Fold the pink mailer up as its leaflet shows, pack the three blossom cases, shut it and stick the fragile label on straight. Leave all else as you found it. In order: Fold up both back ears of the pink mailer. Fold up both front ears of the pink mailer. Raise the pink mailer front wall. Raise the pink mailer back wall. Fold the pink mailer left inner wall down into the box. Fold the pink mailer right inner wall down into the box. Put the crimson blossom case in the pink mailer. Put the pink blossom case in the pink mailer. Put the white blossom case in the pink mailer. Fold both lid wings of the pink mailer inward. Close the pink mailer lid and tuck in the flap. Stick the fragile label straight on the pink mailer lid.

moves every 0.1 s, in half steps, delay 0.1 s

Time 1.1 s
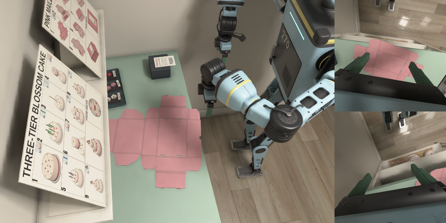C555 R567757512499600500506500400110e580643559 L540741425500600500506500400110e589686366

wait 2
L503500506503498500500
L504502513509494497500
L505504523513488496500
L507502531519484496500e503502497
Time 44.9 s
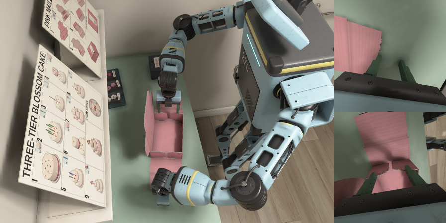C555 R498779442498600490600502496079e519716521 L494794341500600503496503400049e559706319

L496476523524500499500
L498478530528500498500
L499478537534500498500
L498482548534500498500
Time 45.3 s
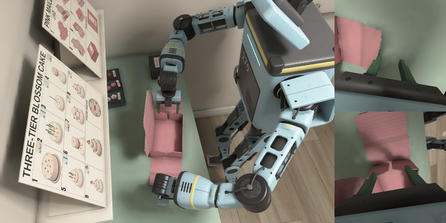C555 R497778442498600490600502496079e519716521 L494788345501597524496524403048e562705316

L501490557531502498500
L501498562520502498500
L500500552510500499500e491500505
L500506547500500500500
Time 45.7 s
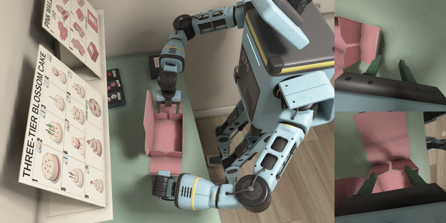C555 R497779442498599490600502496079e519716521 L494786355502593537495538407050e562707317

L500514538493500501500
L499528517480500499500
L497536494470500500500
L496534487469500502500
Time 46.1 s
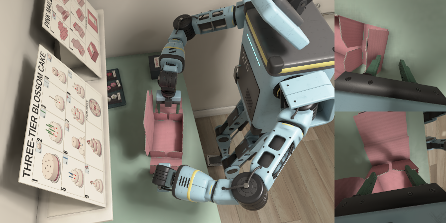C555 R497779442498599490600502496079e519716521 L494790360502596529496529404050e560707319

L498526489473500500500
L499522490477500499500
L497520491479500501500
L497514494479500501500
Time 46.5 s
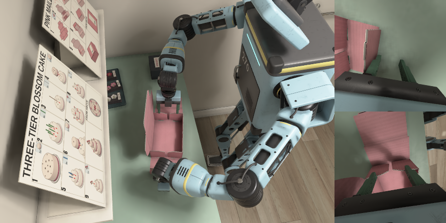C555 R497779442498599490600502496079e519716521 L494795357501600509496509401050e556707322

L499512499482500501500
L498510513487500501500
L499506525
L499506525
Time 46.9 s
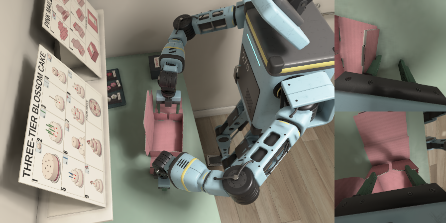C555 R497779442498599490600502496079e519716521 L494796358500600499496499400049e554707323

L499506517501502499500
L499502514506502497500
L499496514510502499500
L498484515518500499500
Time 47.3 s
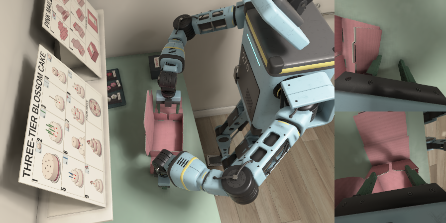C555 R497779442498600490600501496079e519716521 L494796359500600502495502400048e554707323

L496476520524500499500e512490486
L498474524527500500500
L498476527528500498500
L497478532533500497500
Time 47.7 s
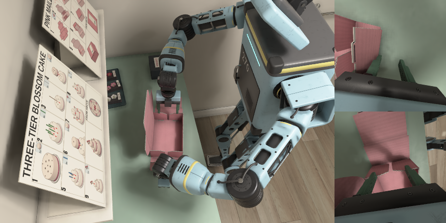C555 R497778442498600490600502496079e519716521 L495791361501599517496517402048e556705321

L498484530534500498500
L499492496534500498500
L497502465534500498500
L496508484535498500500
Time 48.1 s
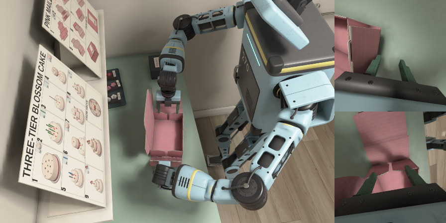C555 R497778442498599490600501496079e519716521 L494788361503590543496543410050e561709318

L499514528535498500500
L500512550534500498500
L500508552534502498500
L500504547533500497500
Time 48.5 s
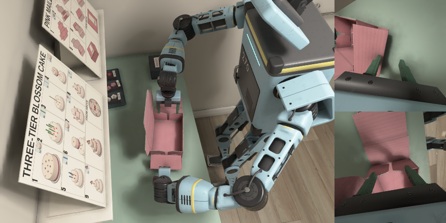C555 R497778442498600490600501496079e519716521 L494789367502576565496565424049e562716320

L503500547528500498500
L504488543519502509500e512506495
L507478543508502520500
L506472541496500528500
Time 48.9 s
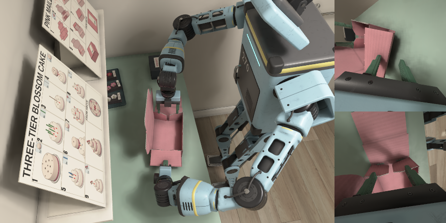C555 R497779442499600490600501496079e519716521 L495786373500566575493575435050e563718320

L506470538489500532500
L501474540481498529500
L497482541476494525500
L493490545472492523500
